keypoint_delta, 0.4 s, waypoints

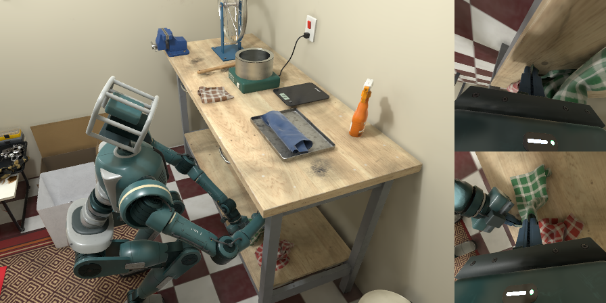R 147 1252 1063, -8 90 43, 99 1 17, 3. L 80 1384 1061, 42 82 -39, 74 -6 68, 2. Base. Camera 1647, -1 61 79, 100 1 0

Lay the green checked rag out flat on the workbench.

R499499499496500500505500501 L498497504501502502494502496
